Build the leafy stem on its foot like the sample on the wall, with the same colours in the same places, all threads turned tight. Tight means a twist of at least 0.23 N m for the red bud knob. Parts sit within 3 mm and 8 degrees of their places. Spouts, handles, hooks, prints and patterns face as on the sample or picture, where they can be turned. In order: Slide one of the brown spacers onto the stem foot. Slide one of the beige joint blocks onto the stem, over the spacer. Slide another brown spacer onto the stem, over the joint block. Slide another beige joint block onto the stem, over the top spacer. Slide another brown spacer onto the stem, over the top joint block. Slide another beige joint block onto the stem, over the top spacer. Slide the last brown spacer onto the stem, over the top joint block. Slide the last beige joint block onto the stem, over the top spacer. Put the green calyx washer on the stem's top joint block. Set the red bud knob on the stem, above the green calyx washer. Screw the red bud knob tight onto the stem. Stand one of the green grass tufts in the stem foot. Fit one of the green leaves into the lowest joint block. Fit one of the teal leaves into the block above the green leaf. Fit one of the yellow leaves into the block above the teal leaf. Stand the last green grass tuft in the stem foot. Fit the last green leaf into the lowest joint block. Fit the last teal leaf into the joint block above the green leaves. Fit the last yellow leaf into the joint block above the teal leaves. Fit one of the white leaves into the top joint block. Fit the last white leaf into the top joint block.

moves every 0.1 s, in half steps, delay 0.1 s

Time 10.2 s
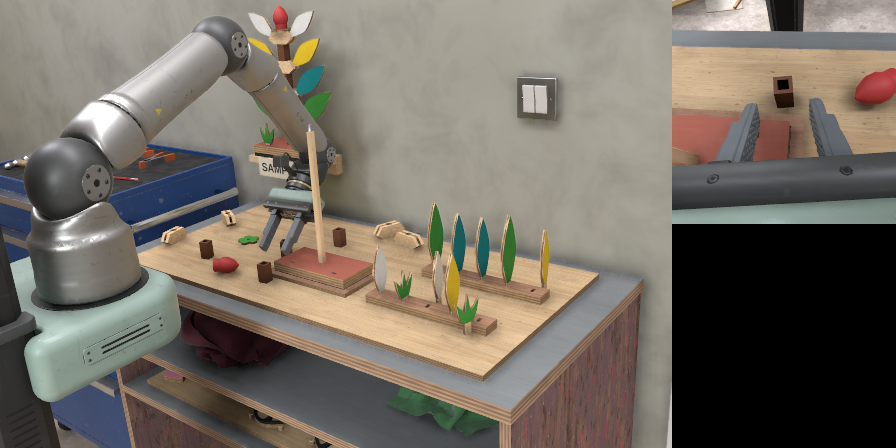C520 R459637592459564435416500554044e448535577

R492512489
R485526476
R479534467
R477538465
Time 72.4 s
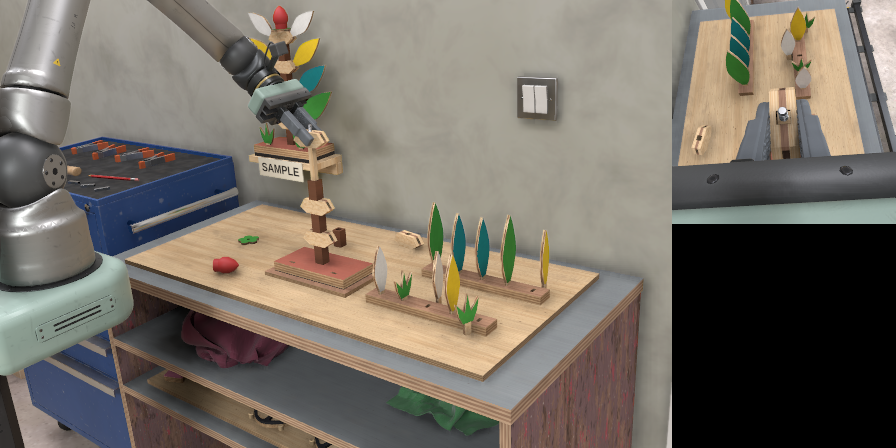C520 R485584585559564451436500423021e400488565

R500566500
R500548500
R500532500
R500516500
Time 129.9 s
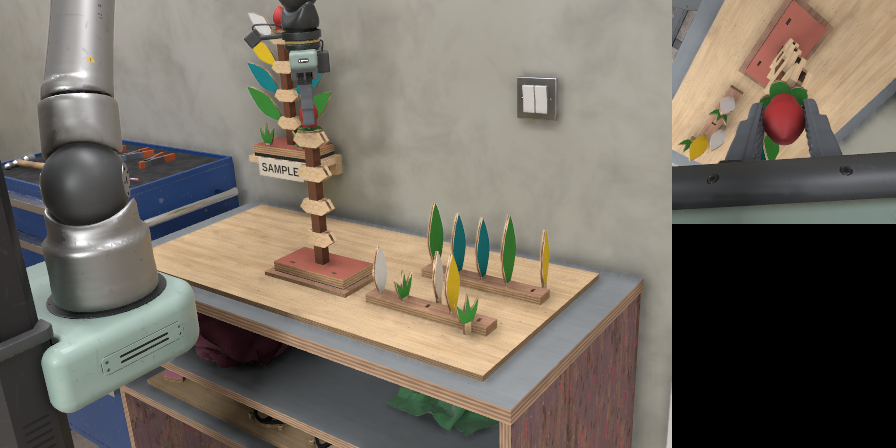C520 R483573587500600500507500600033e412485539

R500500502500604500500
R500500500500604500500
R500500500498602500500e471526538
R500500500498604500500
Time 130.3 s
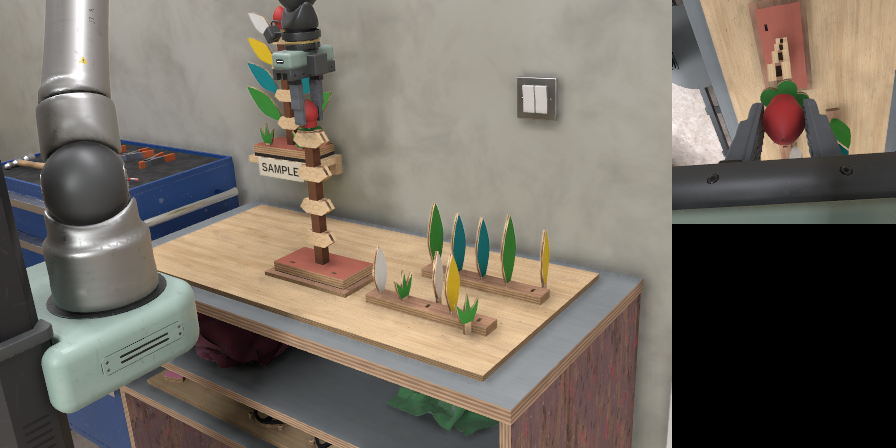C520 R483573587500600501576500565033e407489545

R500500500500604500500
R500500500500604500500
R500500500498604500500e476542544
R500500500500604500500
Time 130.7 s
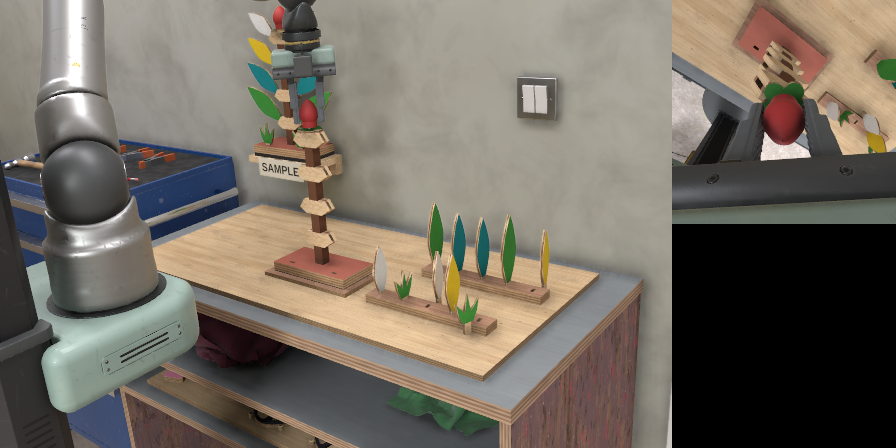C520 R483573587500600500600500491033e401496554

R500500500500602500500
R500500500500602500500
R500500500500596500500e485544536
R500500500500560500500
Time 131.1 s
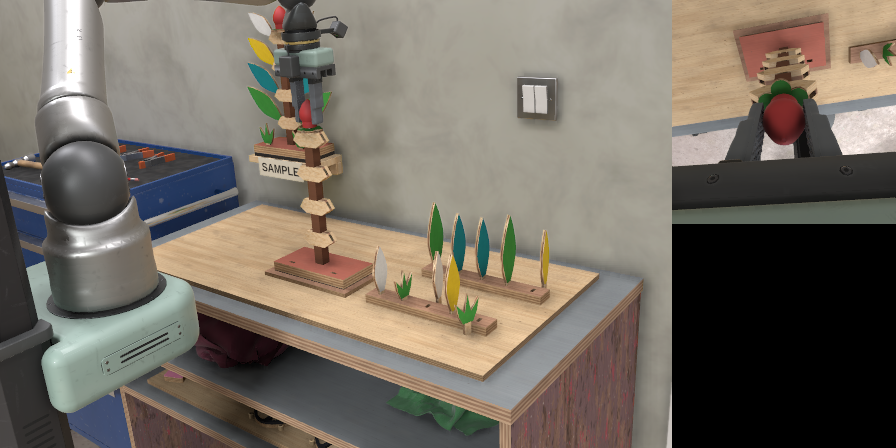C520 R483573587500600500564500423033e396505562

R500498500500520500500
hold
R500498500500500500500
R500498500500500500512
hold
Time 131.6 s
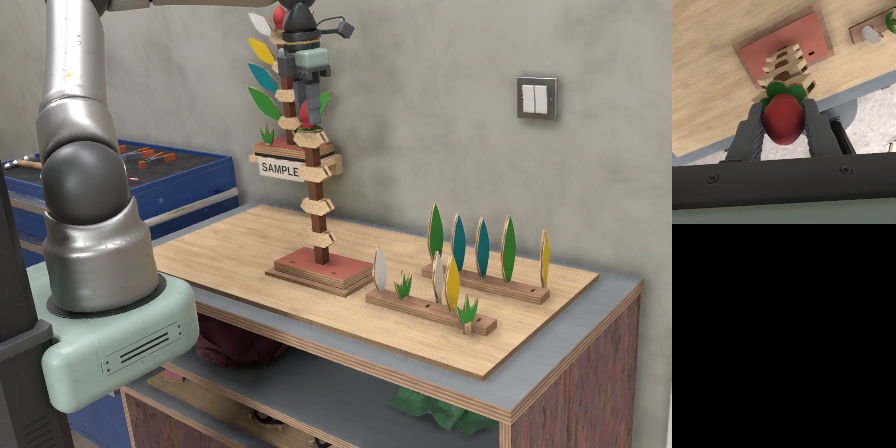C520 R483573587500600500550500413033e395509565

hold
hold
R500502500500492500500
R500502500500456500500
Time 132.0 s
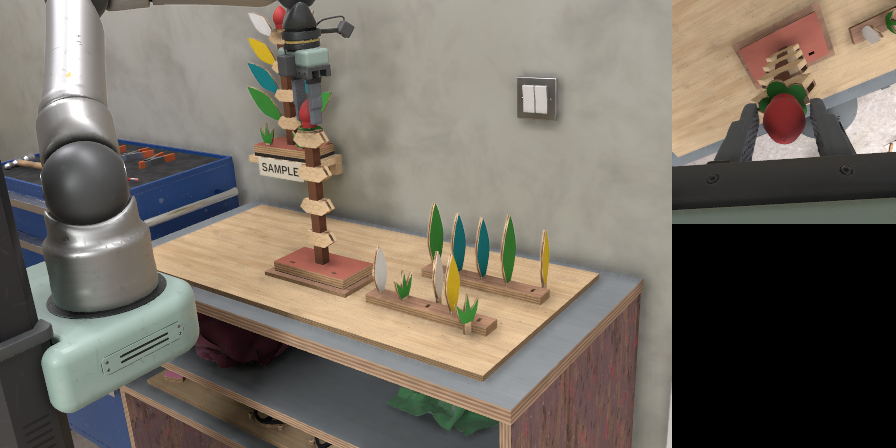C520 R483573587500600500550500413045e395509565

R500500500500418500500
R500498500500400500500
R500500500500396500500
R500500500500396500500e519464465
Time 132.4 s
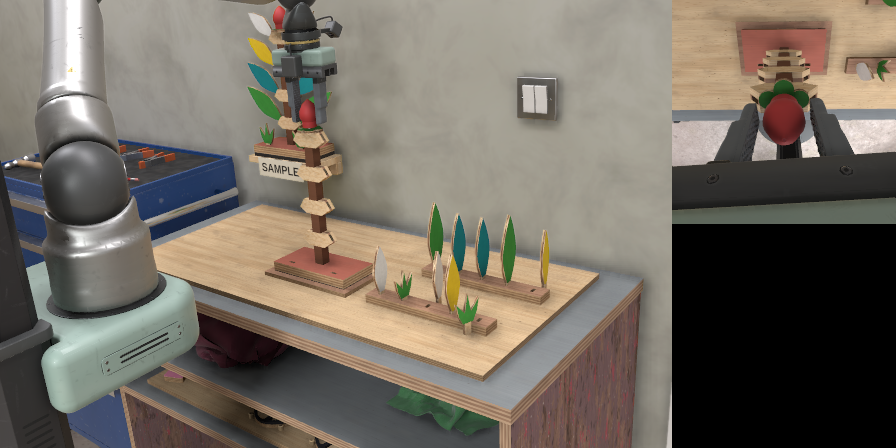C520 R483573587500600500581500441045e397502560

R500500500500396500500
R500500502500396500500
R500498500500396500500
R500498500500396500500
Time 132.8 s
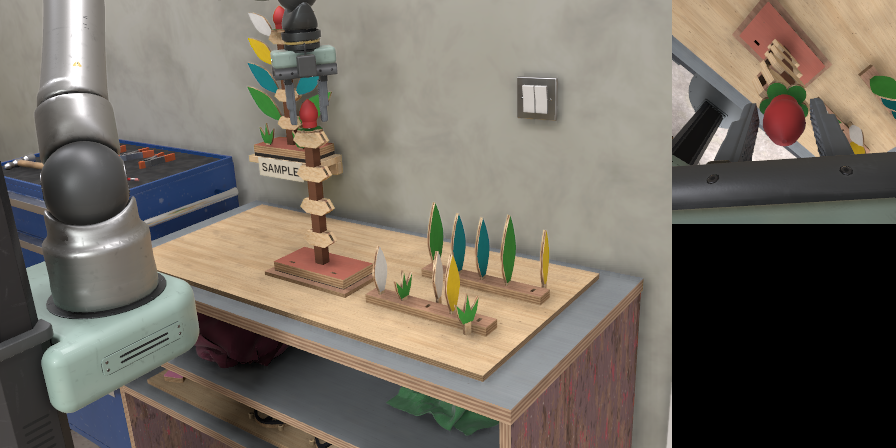C520 R483573587500600500596500527045e402494551

R500500500500398500500e524476468
R500500500500398500500
R500500500500396500500
R500500498500396500500
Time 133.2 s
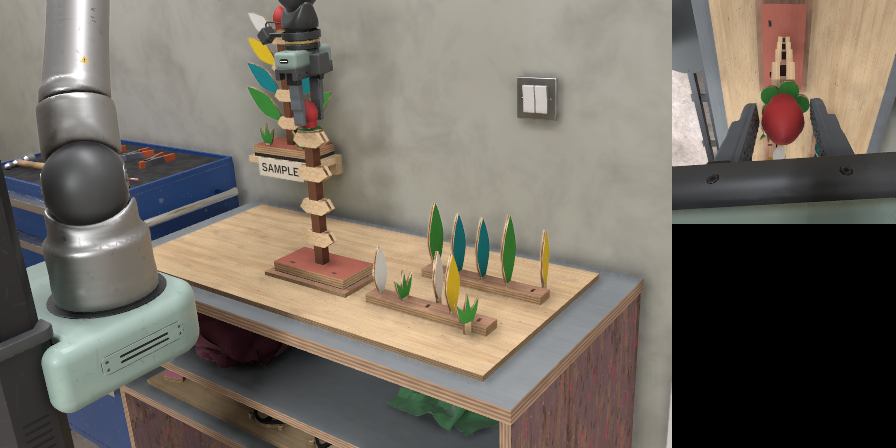C520 R483573587500600500548500588045e408488543

R500500500500398500500e523486477
R500500500500396500500
R500500500500396500500
R500500500500396500500
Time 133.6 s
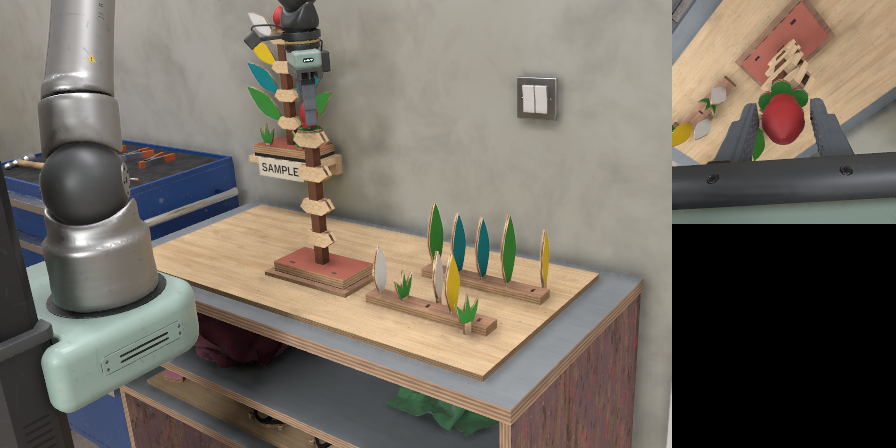C520 R483573587500600500471500596045e414484537

R500500500500396500500
R500500500500396500500e514496488
R500498500500398500500
R498500500500398500500
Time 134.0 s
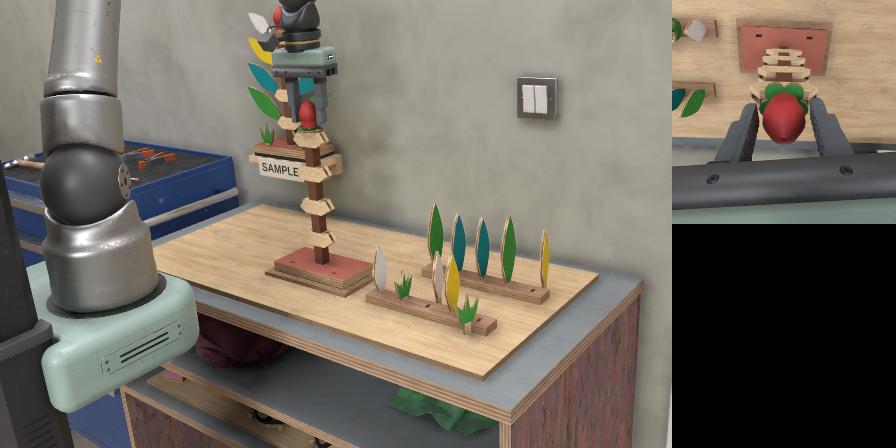C520 R483573587500600500416500555045e418483533

R500500500500396500500
R500500500500396500500
R500500500500396500500
R500500500500396500500
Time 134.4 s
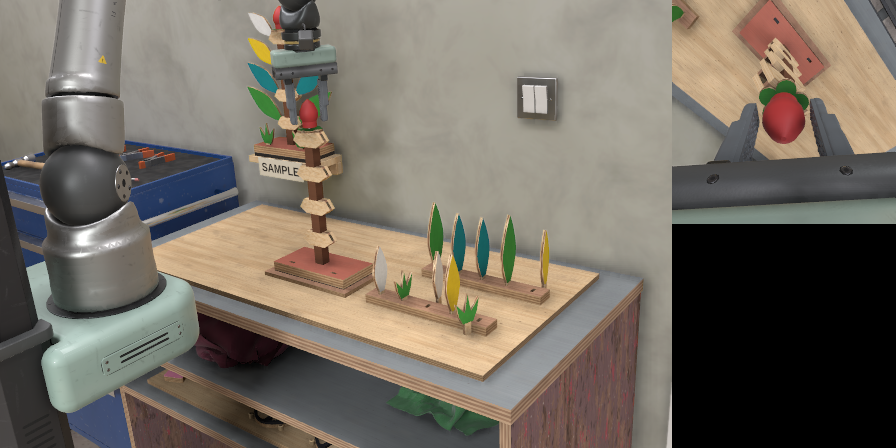C520 R483573587500600500405500469045e422482529

R500500500500396500500e507498495
R500500500500396500500
R500500500500396500500
R502500500500396500500
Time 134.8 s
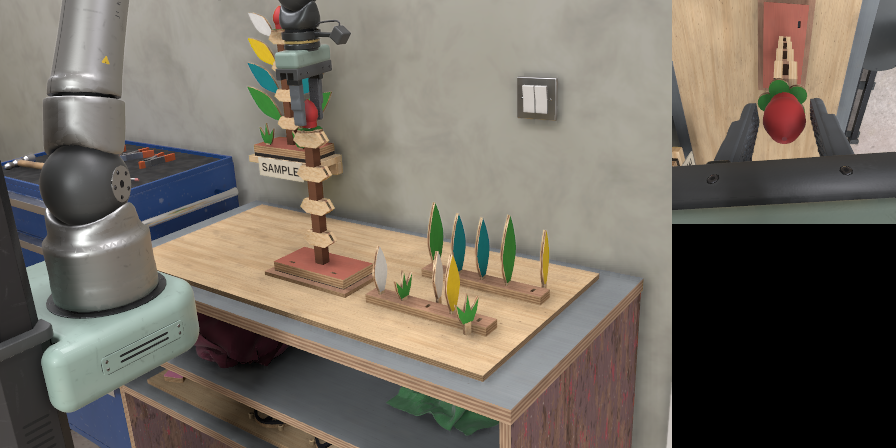C520 R483573587500600500456500410045e424481528

R500500500500396500500
R500500500500396500500
R500500500500404500500
R500500500500440500500
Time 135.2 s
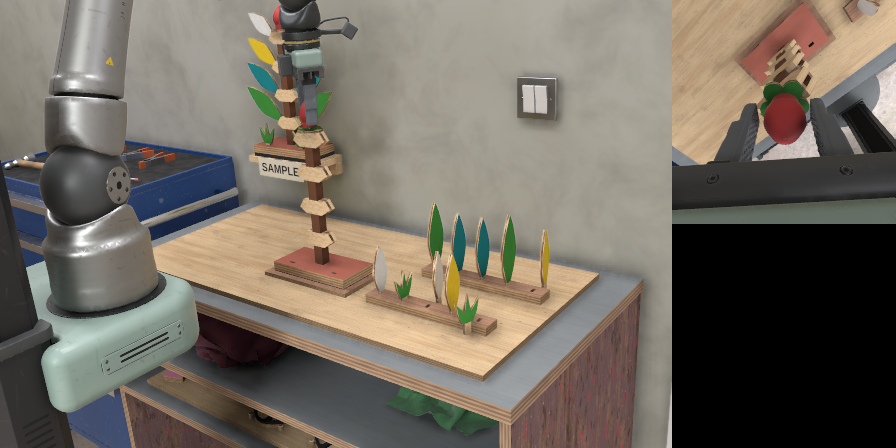C520 R483573587500600500524500403045e427481525

hold
hold
hold
R500500500500500500496
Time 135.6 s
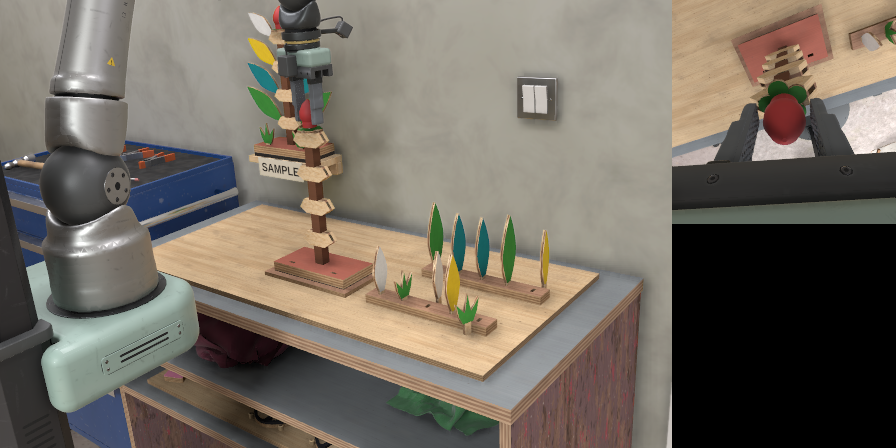C520 R483573587500600500557499418045e428480524

hold
R500500500500500500496
R500500500500500500496
R500500500500500500496
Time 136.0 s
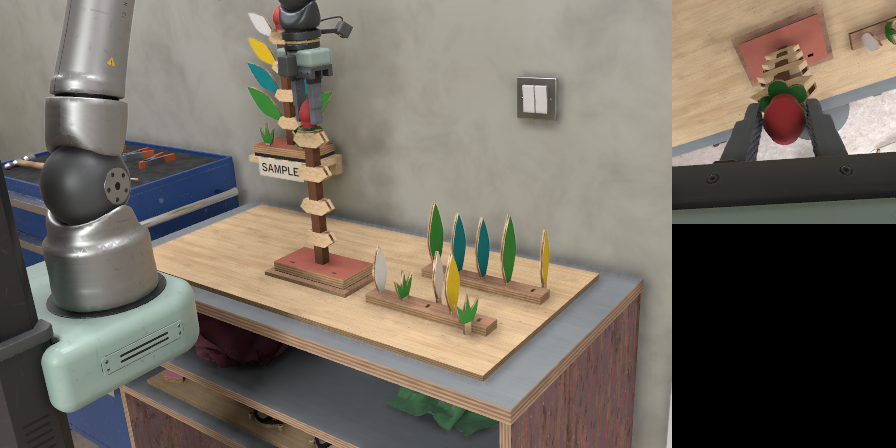C520 R483573587500600500557499418037e428480524

R500500500500500500496
R500500500500500500496
hold
R500500500500524500496
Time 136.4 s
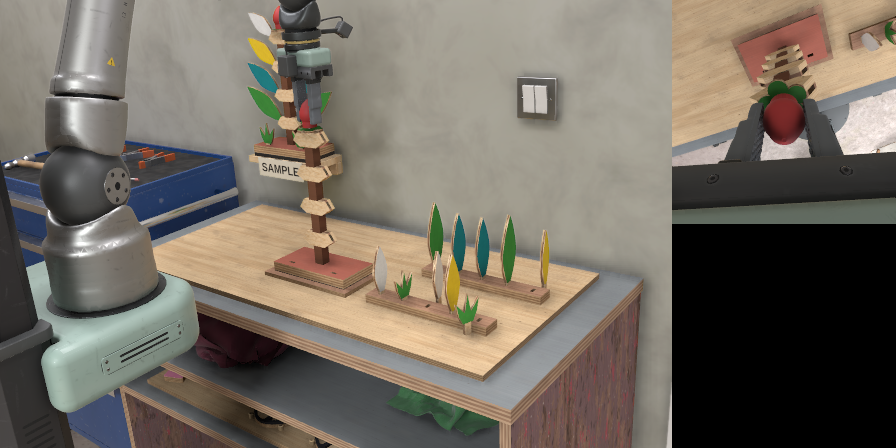C520 R483573587500600500557499418033e428480524

R500500500500566500500e489502508
R500500500500596500500
R500500500500604500500
R500500500500604500500
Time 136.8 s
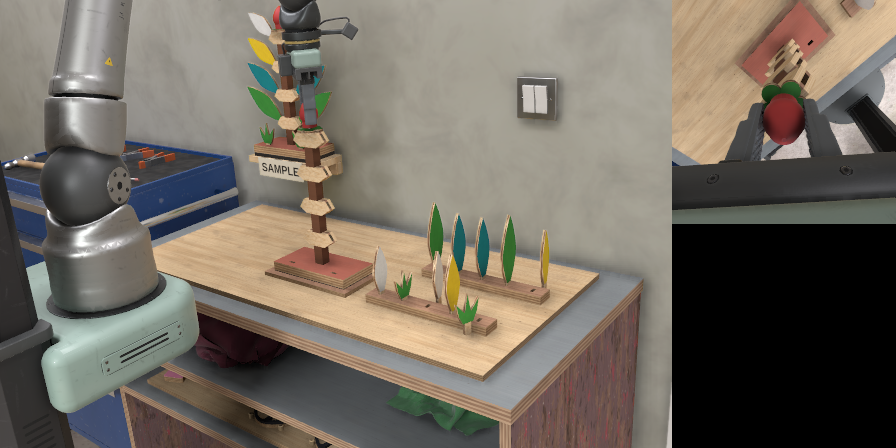C520 R483573587500600500507500400033e426481526

R500500500500604500500
R500500500500604500500e484502512
R500500500500604500500
R500500502500604498500
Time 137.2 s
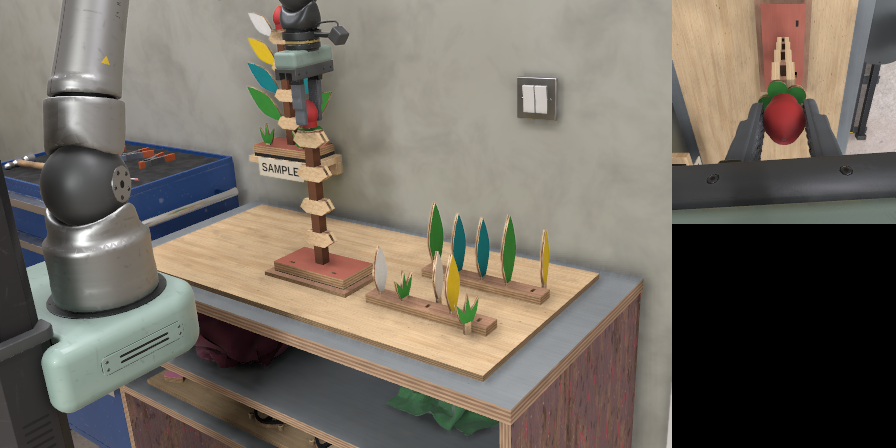C520 R483573587500600500434500425033e424481528

R500500502500604500500
R500500502500604500500
R500500500500604500500
R500500500500604500500e482506517
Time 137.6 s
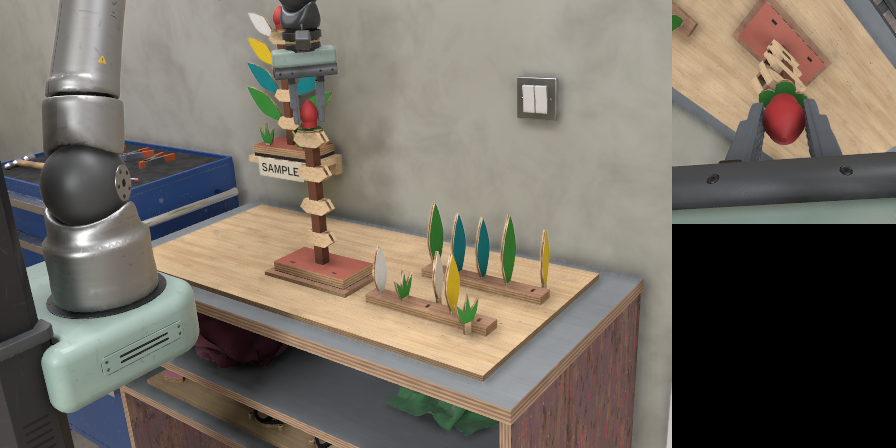C520 R483573587500600500400500495033e421482530

R500500502500604500500
R500500502500604500500
R500500502500602500500
R500500500500604500500e479510523
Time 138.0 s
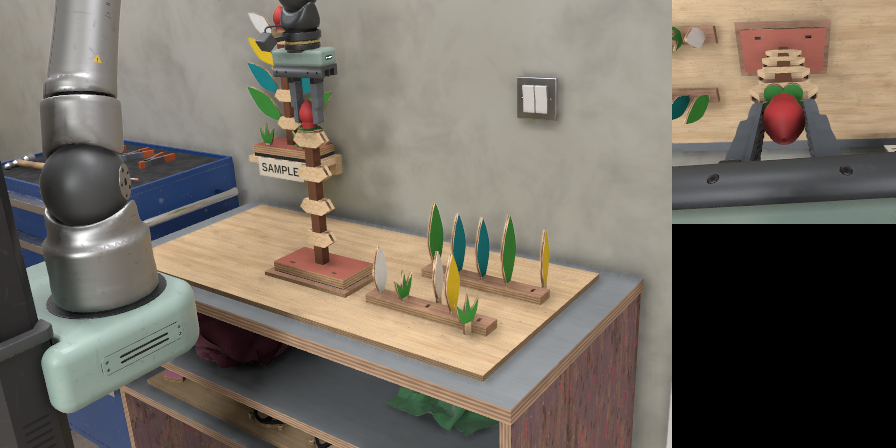C520 R483573587500600500426500568033e417483533

R500500500500604500500
R500500502498604500500
R500500500500604500500
R500500500500604500500
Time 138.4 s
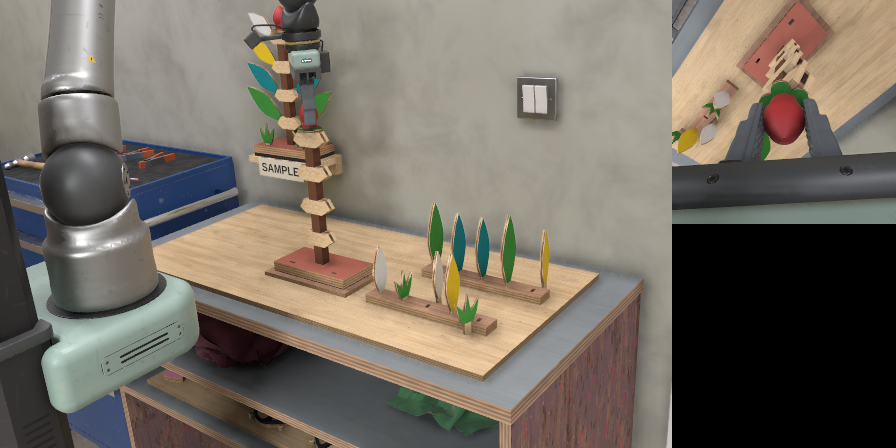C520 R483573587500600500497500600033e413485538

R500500500500604500500e472520534
R500500500500604500500
R500500500498604500500
R500500500498602500500
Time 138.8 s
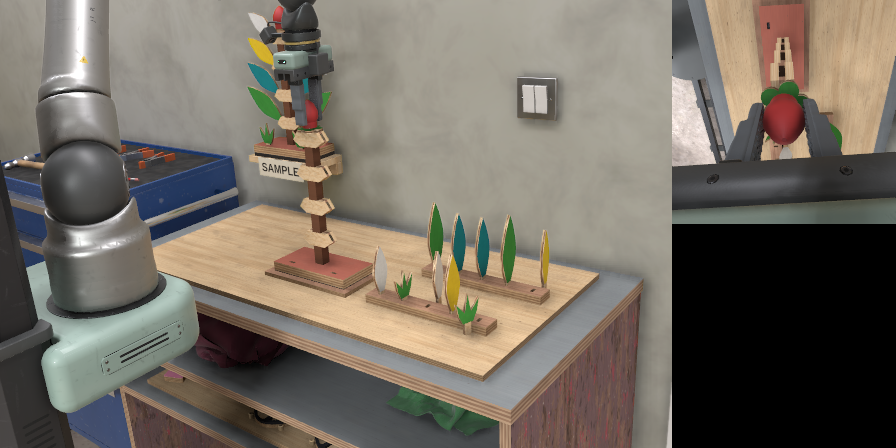C520 R483573587500600501562500578033e407489545

R500500500500604500500e471532540
R500500500500604500500
R500500500498604500500
R500500500498604500500
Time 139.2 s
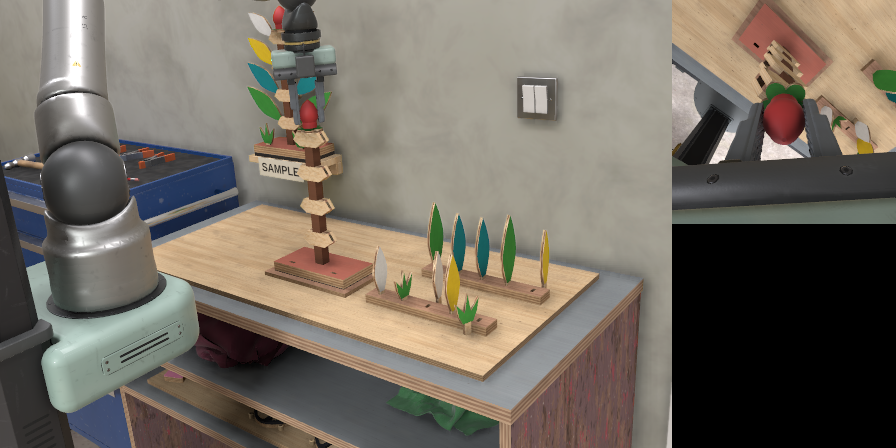C520 R483573587500600501600500501033e401495553

R500500500500604500500
R500500500500604500500e481546541
R500500500500604500500
R500500500500580500500
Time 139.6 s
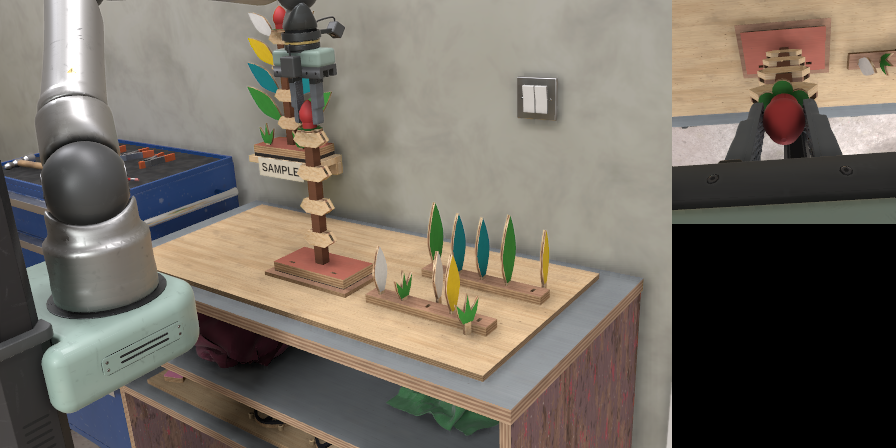C520 R483573587500600500577500436033e397504561

R500500500500536500500
hold
hold
R500500500500500500512
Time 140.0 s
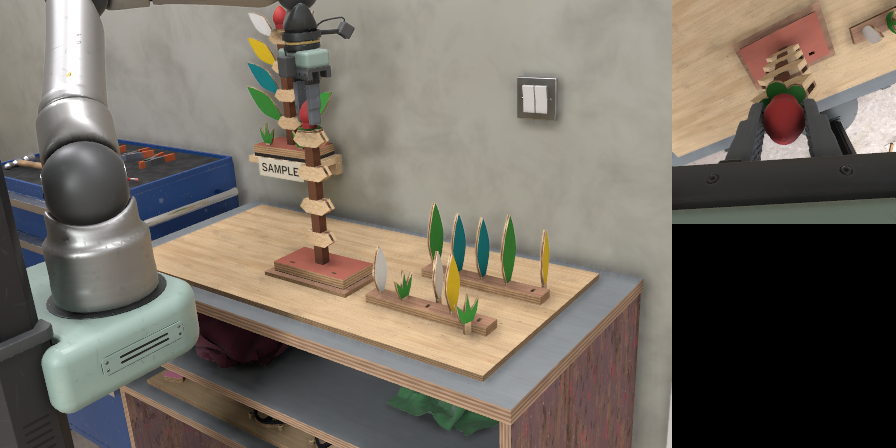C520 R483573587500600500550500413033e395509565

hold
hold
R500500500
R500500500500492500500
R500500500500456500500
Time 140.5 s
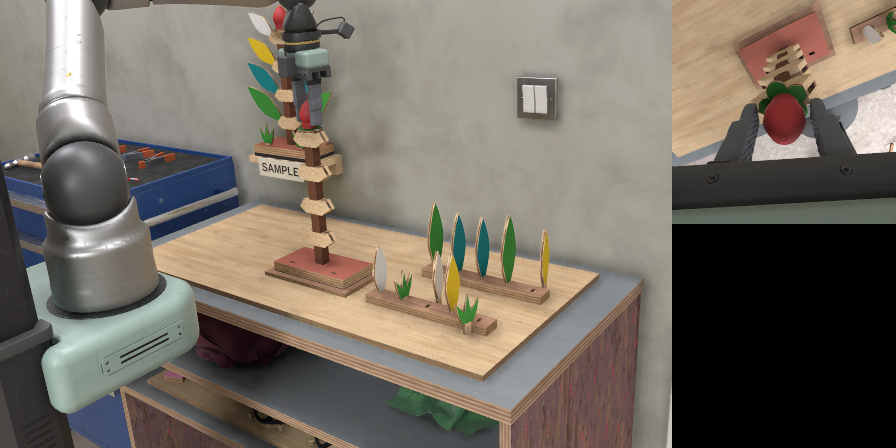C520 R483573587500600500549500413045e395509565

R500500500500418500500
R500500500500400500500e514462468
R500500500500396500500
R500500500500396500500
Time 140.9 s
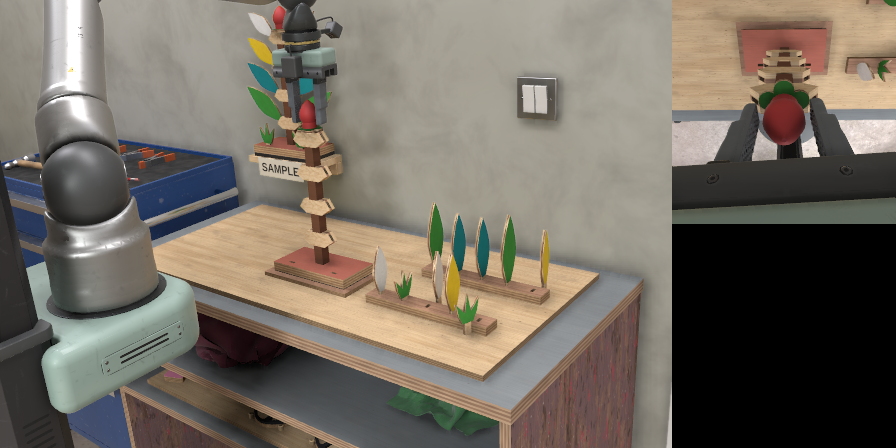C520 R483574587500600500581500441045e398502560

R500498500500396500500
R500500500500396500500
R500500500500396500500e523470464
R500500500500396500500
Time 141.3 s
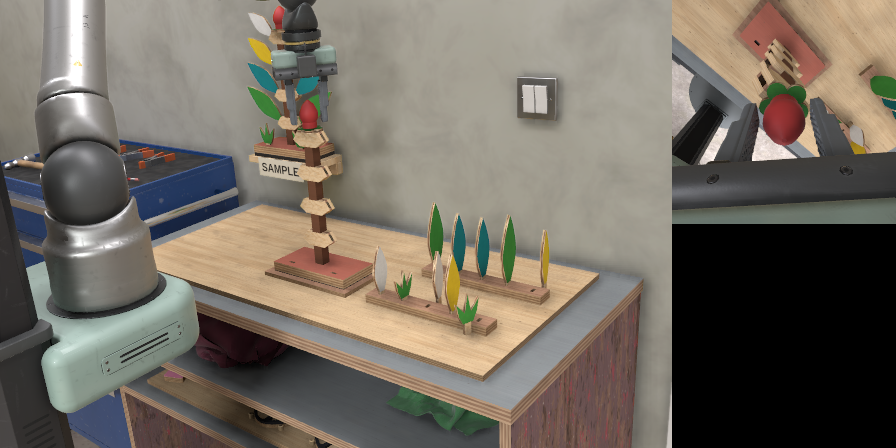C520 R483574587500600500596500527045e403494551

R500500500500398500500
R500500500500398500500
R500498500500396500500e524480470
R500500500500396500500
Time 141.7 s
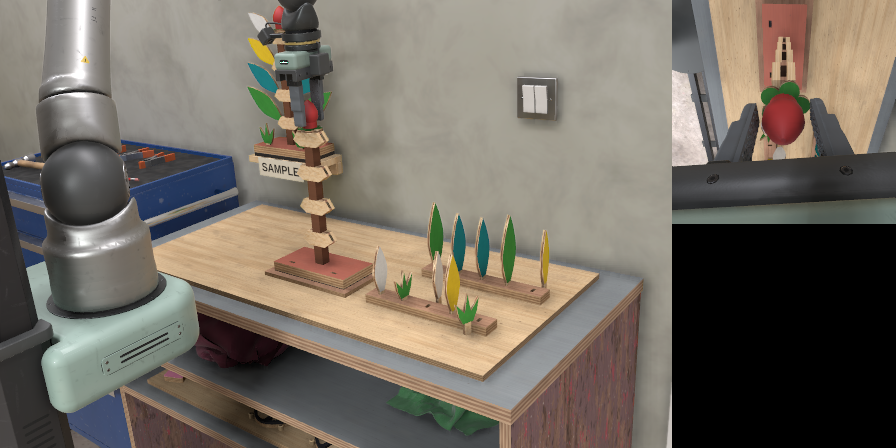C520 R483574587500600500557500582045e409488543

R500500500500396500500
R500500500500398502500
R500500500500398500500e520492481
R500500500500396500500
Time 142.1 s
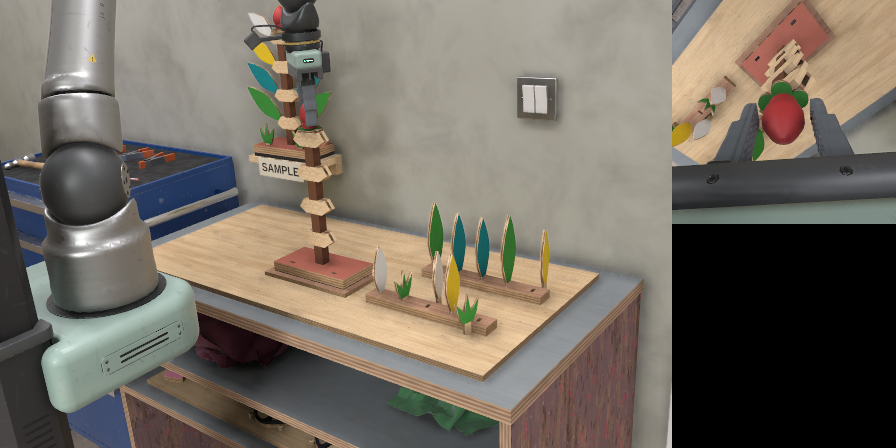C520 R483574587500600500480500598045e414484537

R498500500500396500500
R502500500500396500500
R500500500500396500500
R500498500500396500500e512496488
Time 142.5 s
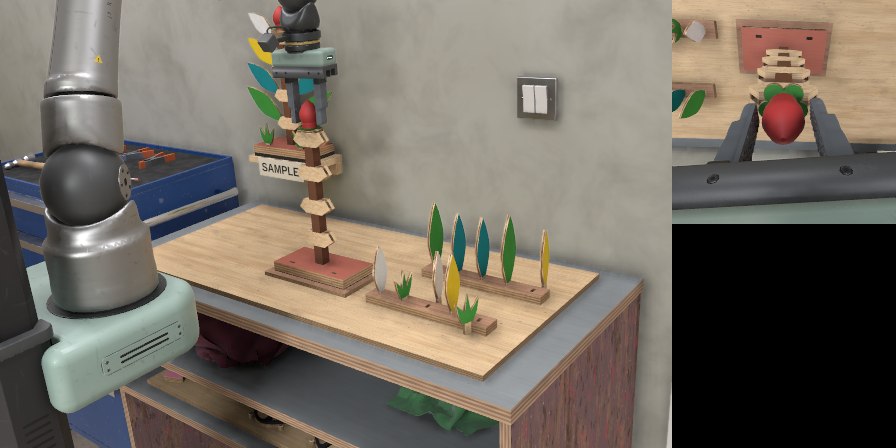C520 R483574587500600500411500546045e419483533

R500500500500398500500
R500500500500396500500
R500500498500396500500
R500500500500396500500
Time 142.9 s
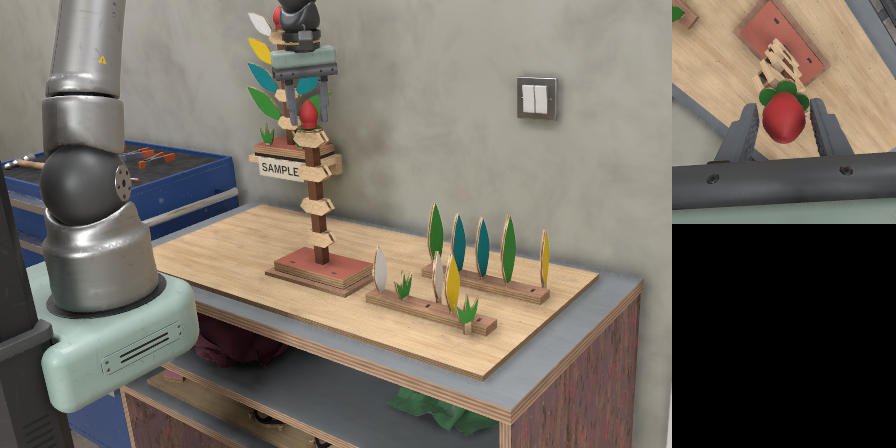C520 R483574587500600500405500469045e422482530

R500500500500396500500
R500500500500396500500e507498495
R500500500500396500500
R500500502500398500500
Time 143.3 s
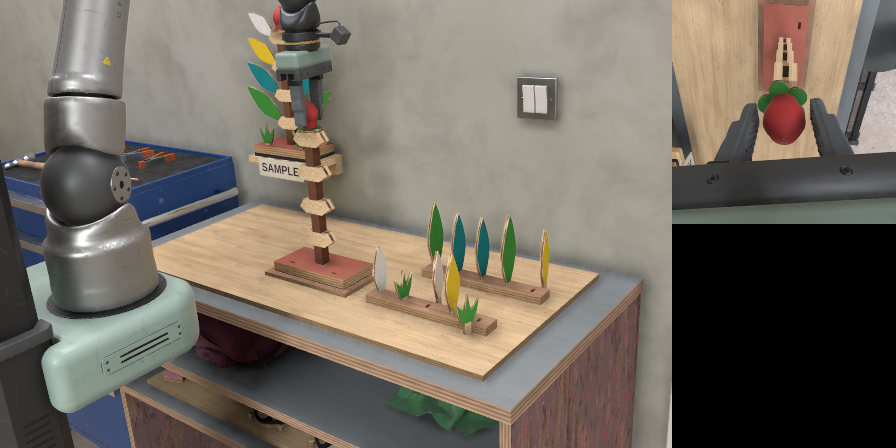C520 R483573587500600500447500415045e424481527

R500500500500396500500
R500500500500396500500
R500500500500404500500
R500500500500440500500
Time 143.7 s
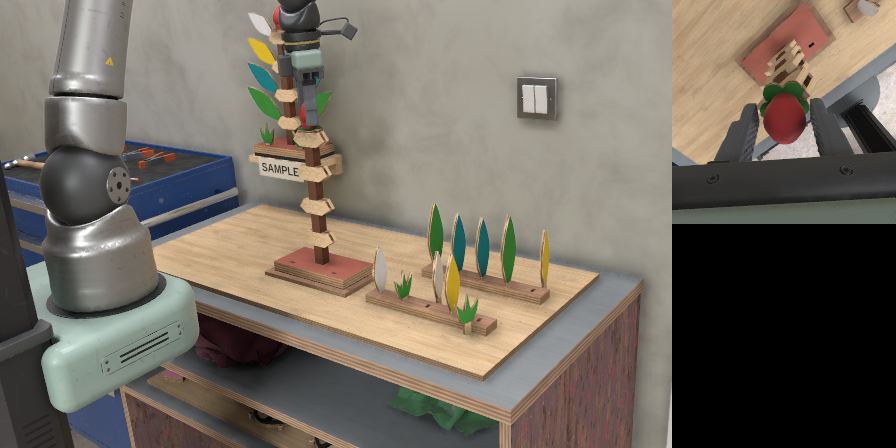C520 R483574587500600500533500406045e427481525

hold
hold
hold
R500500500500500500496
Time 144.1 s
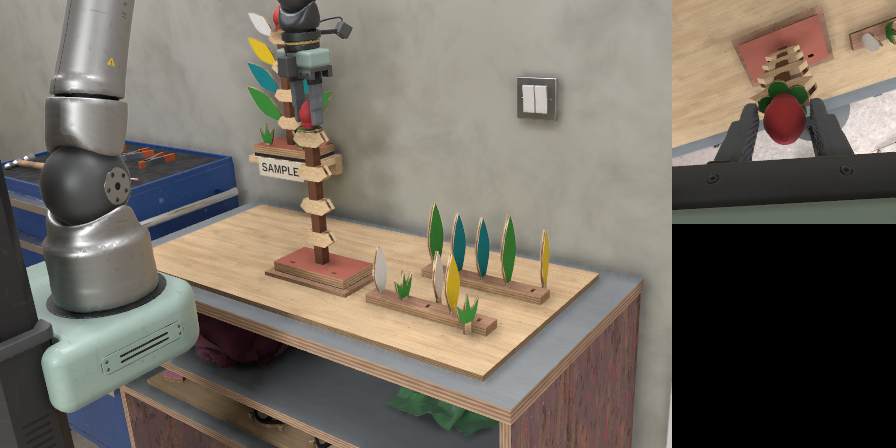C520 R483573587501600500557500418045e427480524

hold
R500500500500500500496
hold
R500500500500500500496
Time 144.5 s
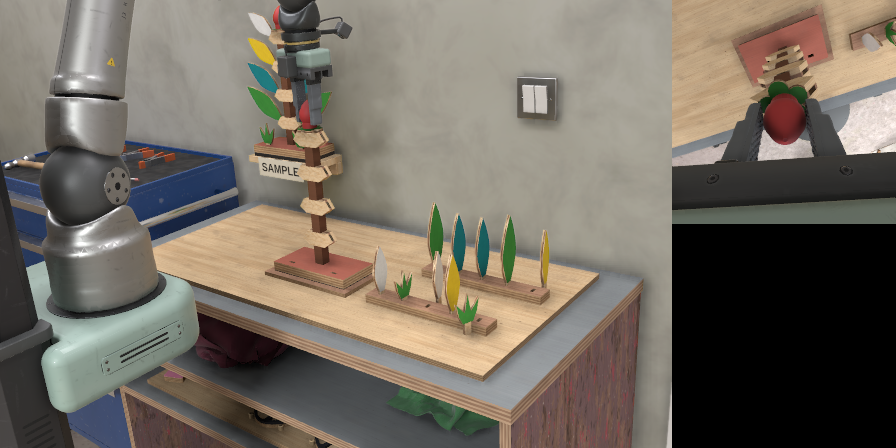C520 R483573587501600500557500418037e427480524

hold
R500500500500500500496
hold
R500500500500524500500
R500500500500566500500
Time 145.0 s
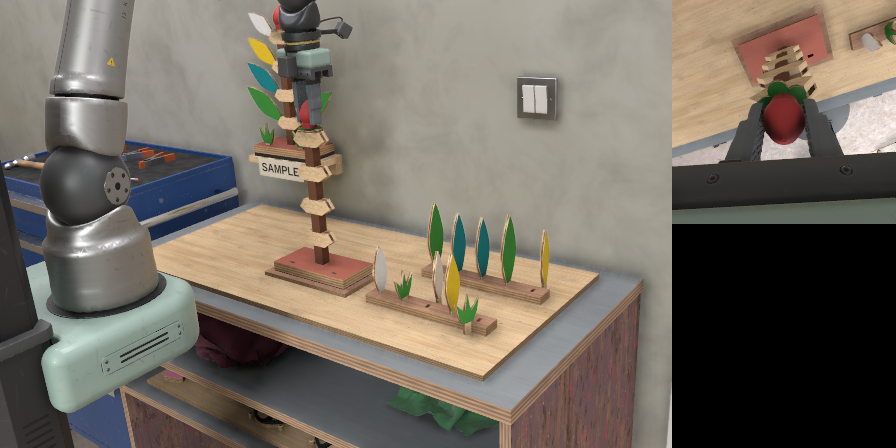C520 R483573587501600500555500416033e427480524

R500500500500594500500e488502512
R500500500500604500500
R500500500500604500500
R500500500500604500500
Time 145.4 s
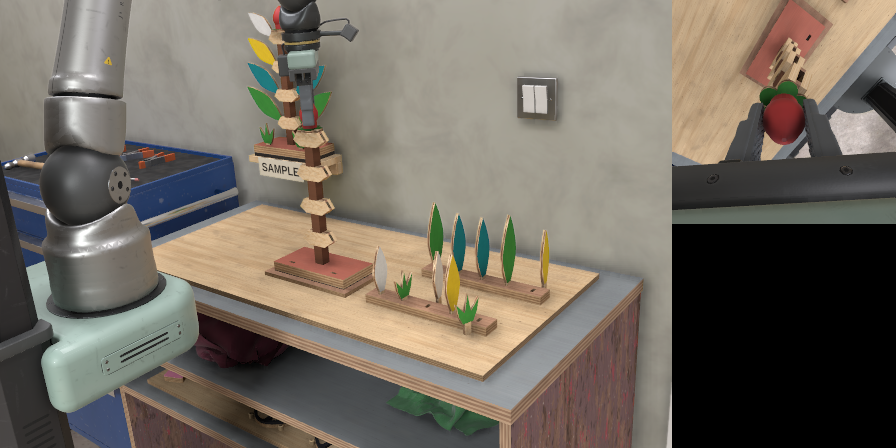C520 R483574587500600500488500401033e425481526

R500500500500604500500
R500500500500604500500e486504512
R500500500500604500500
R500500502500604500500
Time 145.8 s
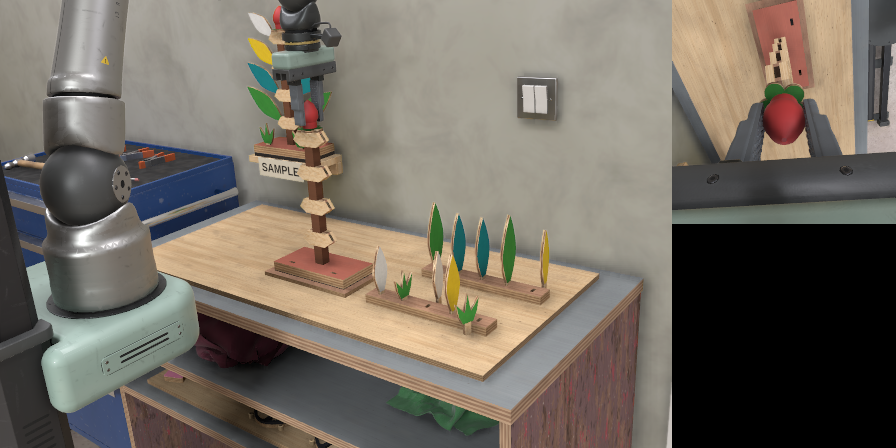C520 R483574587500600500427500432033e423481528

R500500500500604500500
R500500500500604500500
R500500502500604500500e482506517
R500500502500604500500
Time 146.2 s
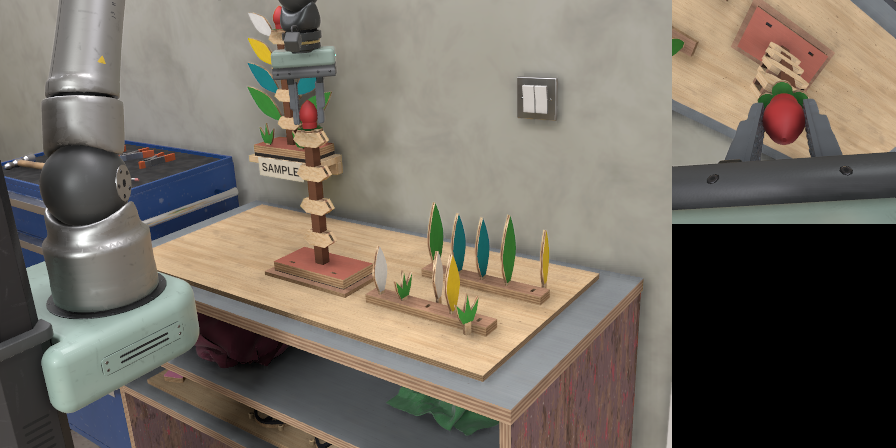C520 R483574587500600500400500505033e421482531

R500500502500604500500
R500500500500604500500
R500500500500604500500e479508523
R500500500500604500500
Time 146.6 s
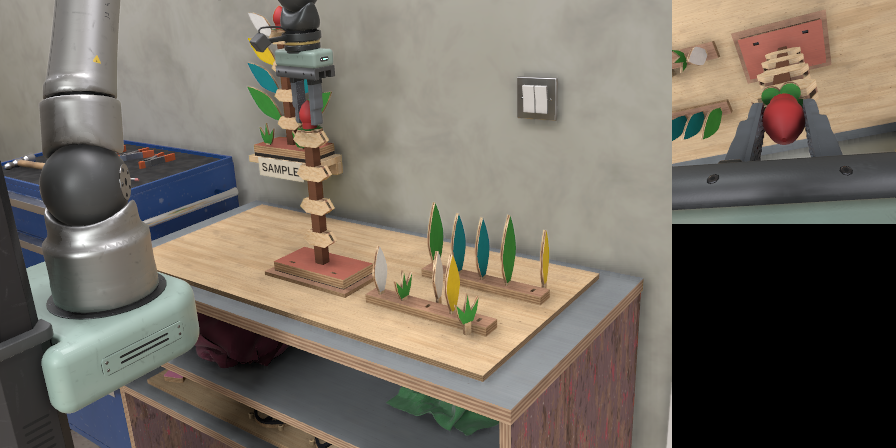C520 R483574587500600500441499581033e417483534

R500500502498604500500
R500500500498602500500
R500500500500604500500e474516528
R500500500500604500500
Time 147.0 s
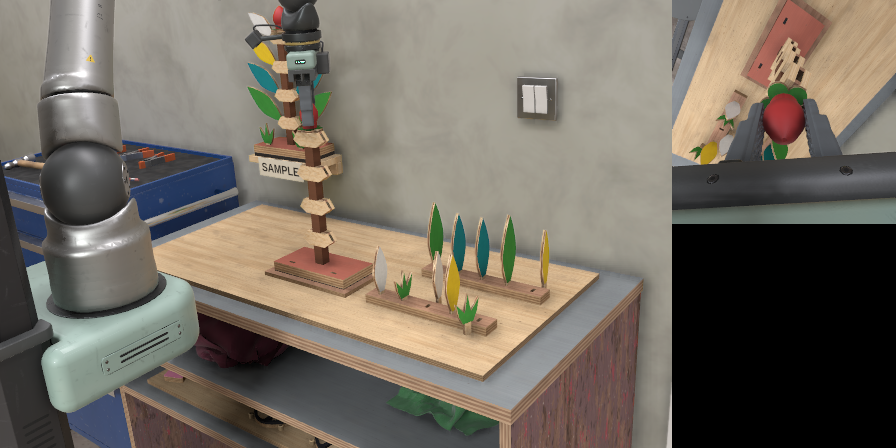C520 R483574587500600501516499599033e412485539

R500500500498604500500
R500500500498604500500
R500500500498604500500e471528538
R500500500498604500500
